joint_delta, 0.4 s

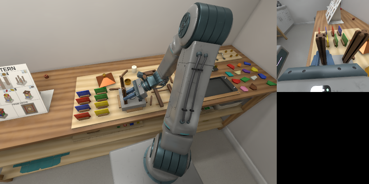R joints 34 30 17 133 62 61 -157, 415 81 117, 5 88 -47, 100 -6 0, 19. Torso joints 527. Camera -4 128 682, 59 -18 -78, -29 -96 0

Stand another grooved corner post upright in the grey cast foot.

R501500499499498501499510
